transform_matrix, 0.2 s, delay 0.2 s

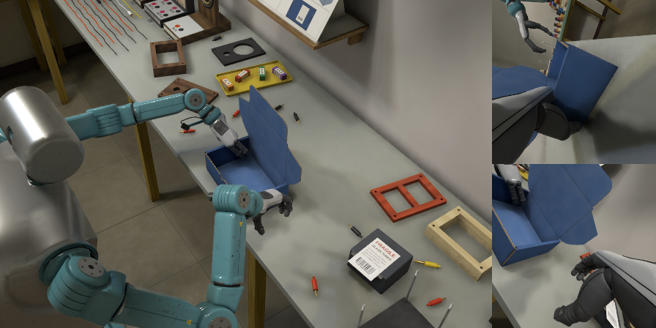R 608 -207 899, 15 -11 -98, 97 20 13, 67, tips 15 6 124, 21 88 125, 4 88 125. L 729 147 803, 50 -7 -87, 0 100 -8, 4, tips 14 -47 122, 21 -66 124, 4 -68 125. Base. Camera 96 -887 1969, 38 59 -71, 84 -54 -1
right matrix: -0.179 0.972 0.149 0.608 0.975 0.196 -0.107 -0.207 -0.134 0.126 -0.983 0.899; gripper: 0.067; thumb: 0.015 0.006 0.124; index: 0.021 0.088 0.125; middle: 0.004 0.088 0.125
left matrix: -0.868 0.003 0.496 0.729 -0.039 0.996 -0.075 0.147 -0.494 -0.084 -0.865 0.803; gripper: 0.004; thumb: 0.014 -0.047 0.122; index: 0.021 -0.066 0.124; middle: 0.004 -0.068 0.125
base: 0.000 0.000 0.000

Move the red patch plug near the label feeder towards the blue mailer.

right matrix: 0.121 0.989 0.084 0.621 0.990 -0.114 -0.077 -0.252 -0.067 0.092 -0.994 0.900; middle: 0.004 0.087 0.125
left matrix: -0.867 0.001 0.498 0.729 -0.041 0.997 -0.072 0.147 -0.497 -0.083 -0.864 0.802; gripper: 0.000; thumb: 0.018 -0.065 0.113; index: 0.020 -0.054 0.121; middle: 0.004 -0.061 0.123
